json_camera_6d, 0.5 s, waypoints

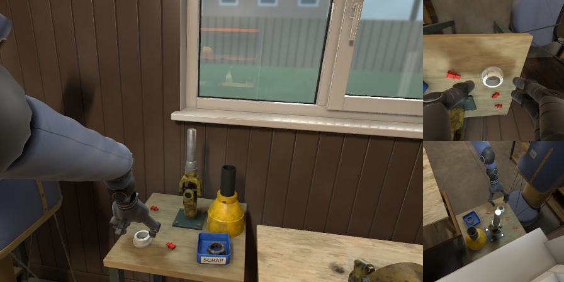R -250 302 873, -3 70 71, -97 -19 15, 78, tips 0 -51 177, 15 49 178, -15 49 178. Base. Camera 1340, 4 -95 -31
{"arm": {"position": [-0.250, 0.302, 0.873], "rotation": [-0.238, 0.688, -0.685, -0.971, -0.189, 0.147], "gripper": 0.078, "thumb": [0.000, -0.051, 0.177], "index": [0.015, 0.049, 0.178], "middle": [-0.015, 0.049, 0.178]}, "base": [0.000, 0.000, 0.000]}

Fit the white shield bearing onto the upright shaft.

{"arm": {"position": [-0.247, 0.329, 0.906], "rotation": [-0.235, 0.693, -0.682, -0.972, -0.183, 0.149], "gripper": 0.073, "thumb": [0.000, -0.050, 0.177], "index": [0.015, 0.048, 0.178], "middle": [-0.015, 0.048, 0.178]}, "base": [0.000, 0.000, 0.000]}
